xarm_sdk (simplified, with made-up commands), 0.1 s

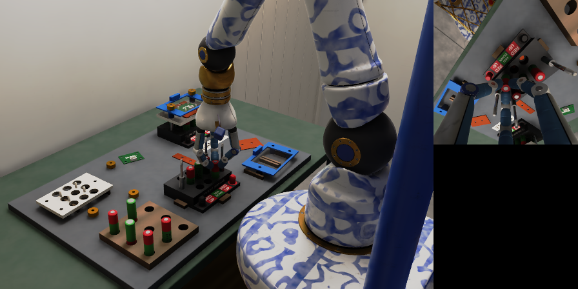R 388 -53 88, -1 0 -100, 98 21 -1, 12, tips 0 -14 145, 12 7 146, -13 7 146. Base. Camera -161 666 630, 53 -70 -48, -79 -61 2
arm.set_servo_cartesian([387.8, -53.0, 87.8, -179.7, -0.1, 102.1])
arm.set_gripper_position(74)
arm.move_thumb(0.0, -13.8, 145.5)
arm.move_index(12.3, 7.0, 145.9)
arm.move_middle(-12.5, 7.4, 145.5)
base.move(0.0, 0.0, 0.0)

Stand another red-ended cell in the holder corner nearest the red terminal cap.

arm.set_servo_cartesian([387.8, -53.1, 87.3, -179.7, -0.1, 102.1])
arm.set_gripper_position(87)
arm.move_thumb(0.0, -16.2, 145.5)
arm.move_index(13.6, 7.2, 146.0)
arm.move_middle(-13.8, 7.6, 145.7)
base.move(-0.1, 0.0, 0.0)
